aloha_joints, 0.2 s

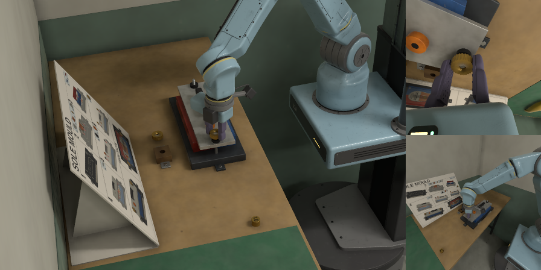R joints -26 28 7 100 -20 61 -18, 496 255 88, 1 1 -100, -57 82 0, 29. Torso joints 454. Base. Camera 808 1521 1106, -16 -77 -62, -97 24 -4
[-0.446, 0.487, 0.114, 1.740, -0.352, 1.063, -0.308, 0.40, 0.454, 0.000, 0.000, 0.000]

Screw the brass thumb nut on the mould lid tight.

[-0.555, 0.499, -0.039, 1.711, -0.272, 1.080, 0.106, 0.32, 0.454, 0.000, 0.000, 0.000]
